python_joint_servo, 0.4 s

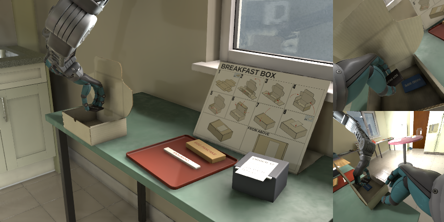R joints -61 48 17 105 118 -60 -61, 138 -339 1005, -38 58 -72, 83 56 1, 37, tips 15 21 125, 24 72 125, 6 72 125, -10 40 66. L joints 43 2 -113 84 82 -55 -81, 104 -102 908, -1 -1 -100, 96 29 -1, 40, tips 15 -17 124, 21 -72 125, 4 -71 125, -13 -68 121. Torso joints 623. Base. Camera 507 1123 1330, -48 -81 -33, -86 51 0
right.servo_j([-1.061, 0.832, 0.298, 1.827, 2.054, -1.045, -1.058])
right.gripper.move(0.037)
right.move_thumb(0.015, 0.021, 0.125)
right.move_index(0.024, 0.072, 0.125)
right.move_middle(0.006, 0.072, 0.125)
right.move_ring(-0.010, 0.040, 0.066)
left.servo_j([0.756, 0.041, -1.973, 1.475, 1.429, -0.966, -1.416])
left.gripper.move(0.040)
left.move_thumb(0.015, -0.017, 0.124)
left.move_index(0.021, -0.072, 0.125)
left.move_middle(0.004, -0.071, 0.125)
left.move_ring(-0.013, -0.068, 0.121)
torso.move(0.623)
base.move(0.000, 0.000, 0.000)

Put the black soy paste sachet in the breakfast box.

right.servo_j([-1.064, 0.832, 0.301, 1.830, 2.054, -1.045, -1.057])
right.gripper.move(0.036)
right.move_index(0.024, 0.073, 0.125)
right.move_middle(0.006, 0.073, 0.125)
left.servo_j([0.625, -0.161, -1.951, 1.085, 1.485, -0.964, -1.604])
left.gripper.move(0.025)
left.move_thumb(0.016, -0.026, 0.123)
left.move_index(0.021, -0.068, 0.124)
left.move_middle(0.004, -0.068, 0.125)
left.move_ring(-0.012, -0.068, 0.121)
torso.move(0.622)
